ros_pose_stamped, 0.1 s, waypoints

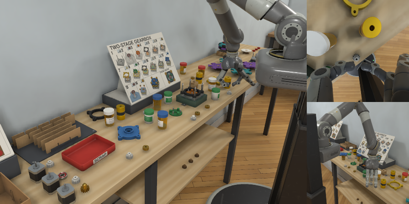R 264 -300 52, -8 -4 -100, -88 -46 9, 14, tips 0 -20 158, 30 119 162, 0 18 160, -30 118 162. Base. Camera 221 1211 647, 28 -85 -44, -95 -32 1
pose: {position: {x: 0.2641, y: -0.3005, z: 0.0518}, orientation: {x: 0.854, y: -0.518, z: -0.023, w: 0.038}}
gripper: {position: 0.0138}
thumb: {thumb_x: 0.0000, thumb_y: -0.0196, thumb_z: 0.1582}
index: {index_x: 0.0303, index_y: 0.1189, index_z: 0.1621}
middle: {middle_x: 0.0000, middle_y: 0.0175, middle_z: 0.1600}
ring: {ring_x: -0.0303, ring_y: 0.1185, ring_z: 0.1624}
base: {forward: 0.0000, left: 0.0000, turn_left: 0.000}

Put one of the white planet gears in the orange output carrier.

pose: {position: {x: 0.2641, y: -0.3005, z: 0.0377}, orientation: {x: 0.854, y: -0.518, z: -0.023, w: 0.038}}
gripper: {position: 0.0135}
thumb: {thumb_x: 0.0000, thumb_y: -0.0194, thumb_z: 0.1583}
index: {index_x: 0.0303, index_y: 0.1218, index_z: 0.1591}
middle: {middle_x: 0.0000, middle_y: 0.0180, middle_z: 0.1604}
ring: {ring_x: -0.0303, ring_y: 0.1245, ring_z: 0.1564}
